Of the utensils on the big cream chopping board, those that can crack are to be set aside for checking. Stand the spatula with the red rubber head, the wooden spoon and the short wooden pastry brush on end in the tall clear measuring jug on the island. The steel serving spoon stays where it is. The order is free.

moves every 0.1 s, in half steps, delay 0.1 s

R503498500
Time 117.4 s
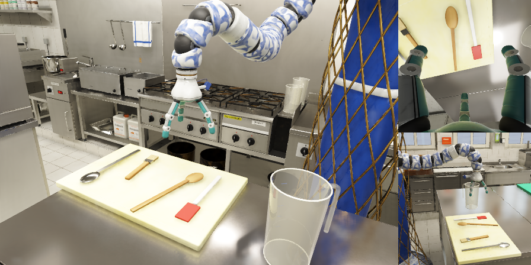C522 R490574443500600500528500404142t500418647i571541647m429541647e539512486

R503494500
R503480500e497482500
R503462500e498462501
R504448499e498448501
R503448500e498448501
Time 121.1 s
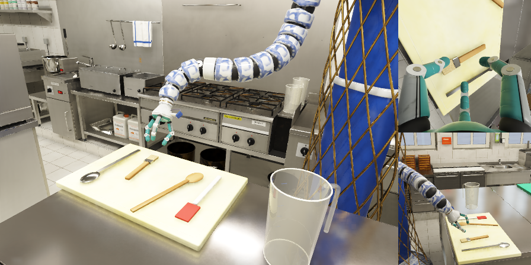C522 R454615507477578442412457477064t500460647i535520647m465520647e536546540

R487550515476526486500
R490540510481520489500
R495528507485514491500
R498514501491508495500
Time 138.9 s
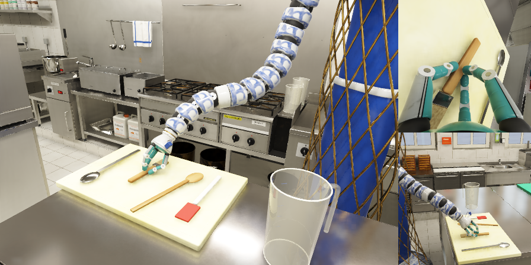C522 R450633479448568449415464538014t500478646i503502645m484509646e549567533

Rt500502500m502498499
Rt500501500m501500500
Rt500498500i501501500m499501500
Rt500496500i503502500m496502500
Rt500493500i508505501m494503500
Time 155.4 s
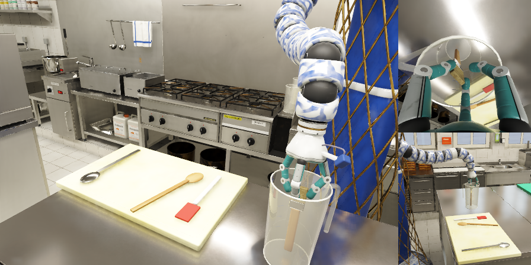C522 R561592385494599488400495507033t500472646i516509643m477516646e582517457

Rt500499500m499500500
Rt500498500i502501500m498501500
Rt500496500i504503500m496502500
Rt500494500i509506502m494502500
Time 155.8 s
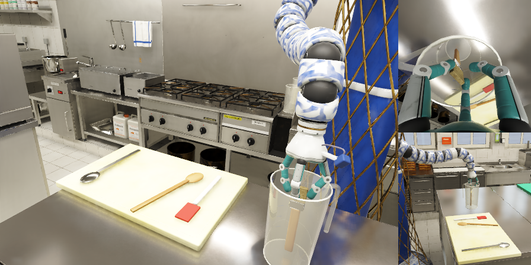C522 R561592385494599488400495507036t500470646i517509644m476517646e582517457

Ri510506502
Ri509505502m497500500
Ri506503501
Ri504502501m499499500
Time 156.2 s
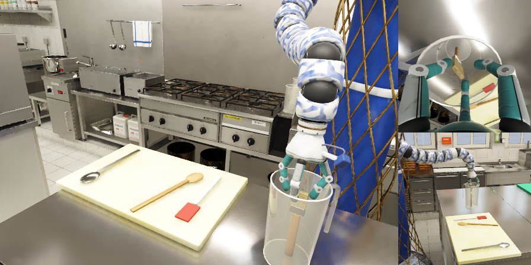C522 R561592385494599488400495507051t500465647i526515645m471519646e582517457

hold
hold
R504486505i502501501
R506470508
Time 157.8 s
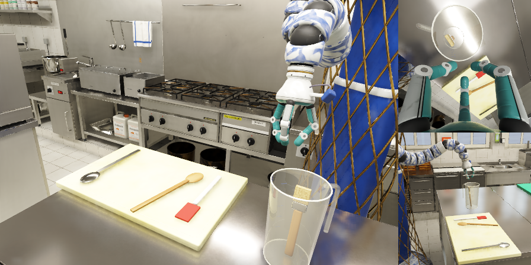C522 R554565404489596475401490506033t500474645i520512645m479512645e604513469

R428548602478500517500
R429560601479500519500e513584579
R431566597479498519500e504590583
R432574592479498519500e499590587
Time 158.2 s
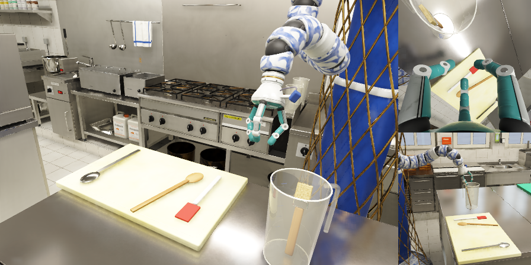C522 R541572420481590461402483507042t500471646i525514646m475514646e609524482

R435578586478498517500
R437586582480500516500
R445592579480500516500
R446596570480500516500
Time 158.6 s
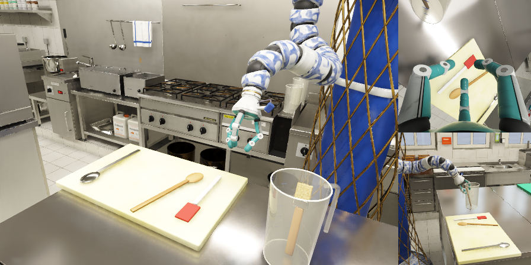C522 R529586435474582449404475509043t500471646i525515646m475514646e608538497

R451600564480498516500
R452604555478498517500
R455606550478498517500
R462606540478498514500
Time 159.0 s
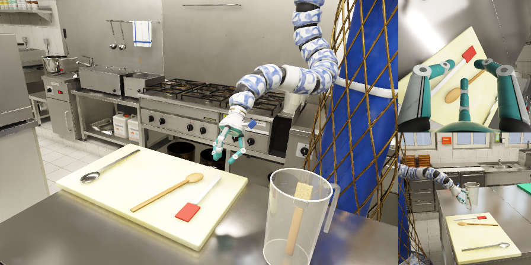C522 R519603446467572439406467511043t500471646i525515646m475514646e605553510

R471602531480498513500
R474586523481500512500
R484572515486500508500
R489546509492500506500
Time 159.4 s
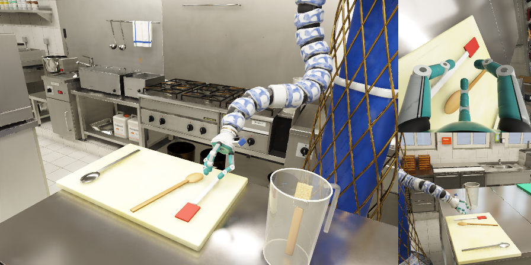C522 R512620452462561431409461515043t500471646i525515646m475514646e601568522

R495524504495500504500
hold
hold
R503500498
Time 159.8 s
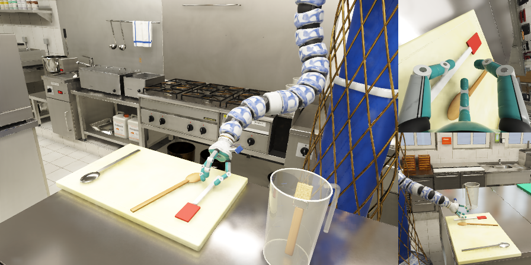C522 R510626453461557428410459517043t500471646i525515646m475514646e600573526

hold
hold
hold
R502500496
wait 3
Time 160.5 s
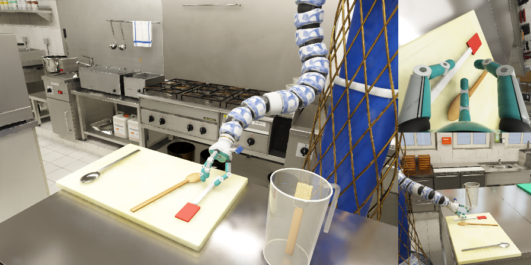C522 R511626453461557428410459517043t500471646i525515646m475514646e600573526

R501510494
R498520491
R497528490500502500500
R497528492
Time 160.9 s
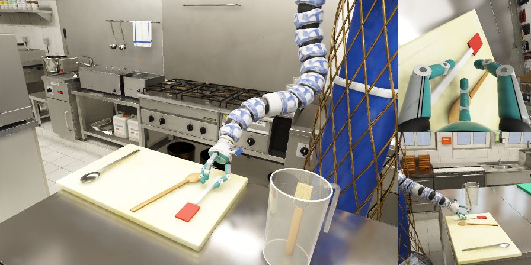C522 R510628452461557428410459516043t500471646i525515646m475514646e599574526

R498522494
R498514497t500504500i497498500m503499500
R503510498t500503499i496498499m504498499
R503508498t500504500i497498500m504498500
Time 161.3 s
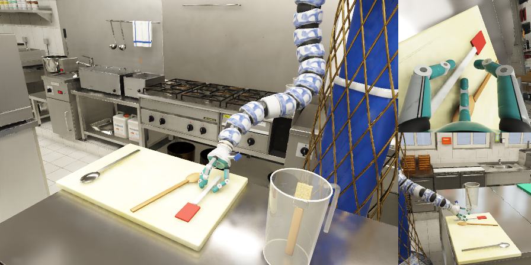C522 R509632451460557428410459518040t500472646i524514646m476514646e597575526

R504506499t500504500i497498500m504498500
R502504499i497498501
R503504500t500504500i497498500m504498500
R502504499t500504500i496498500m504498500
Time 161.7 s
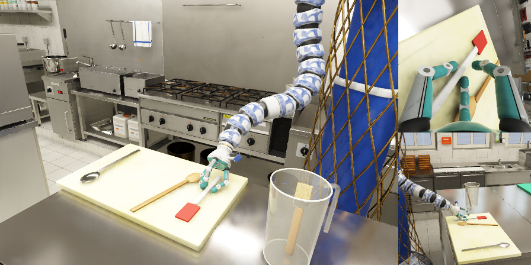C522 R509633451460557428410459518031t500477646i520512647m480512646e597576527

Rt500504500i496498500
R502502499t500504500i496498500m504498500
R503504500t500504500i496498500m504498500
R503506500t500504500i496498500m504498500
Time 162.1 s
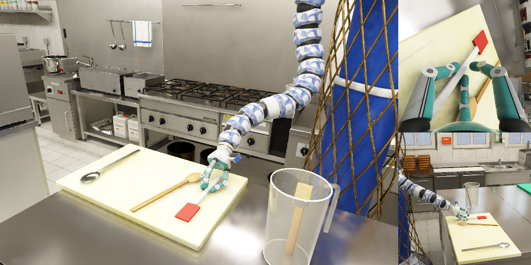C522 R510634451460557428410459517022t500482646i516509646m484510646e597576527

Rt500499500i496498500m499500500
R502504499i496498500
Ri496497500
Ri496497500
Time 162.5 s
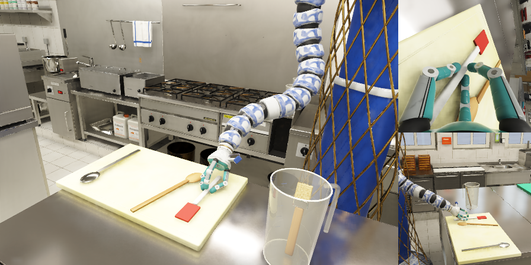C522 R510634451460557428410459518017t500483646i512507647m484511647e597576527

Ri496497500
Ri495498500
Ri495498500
Ri499499499m500498500
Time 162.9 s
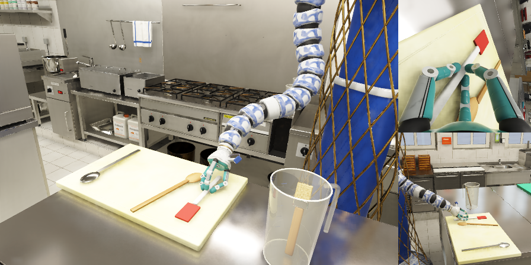C522 R510634451460557428410459518014t500483646i507504647m484511646e597576527

R500498500t500502499i496498497m504496498
R502492499i496498497m505496498
R499488496t500503499
R497482492t500502500i500499500m502497499
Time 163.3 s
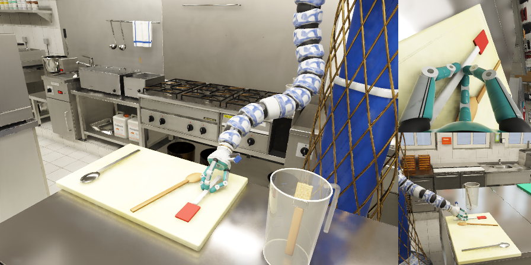C522 R510634451460557428410459517010t500483646i503502644m485510646e597576527

R496476488
R495468487
R497454487
R497438490
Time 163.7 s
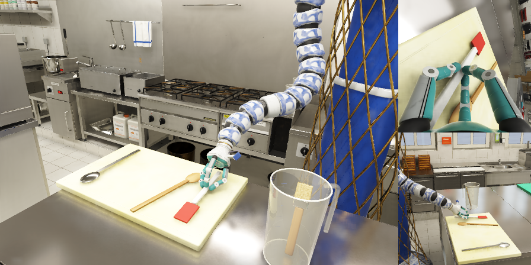C522 R509629449460557428410459517010t500483646i503501644m485510646e597574525

R496422495
R499412498
R503418498t500504499i499500500m503498499
R500430500
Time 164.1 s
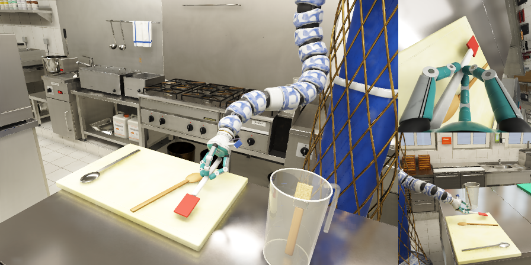C522 R508616448460558428410460517010t500483646i503501644m485510646e599569521

R500458497t500504498i498500499m504497498
Rt500504498i498499499m505496498
Ri498499499m506495497
hold
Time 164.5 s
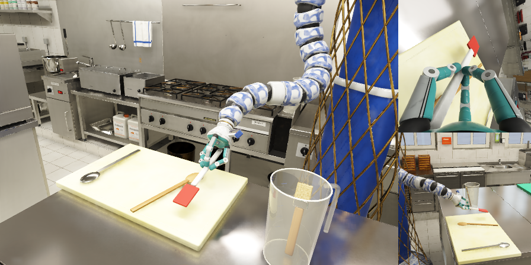C522 R508609448460558428410459517008t500484646i502501644m485510646e600564518

hold
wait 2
R500496500
hold
hold
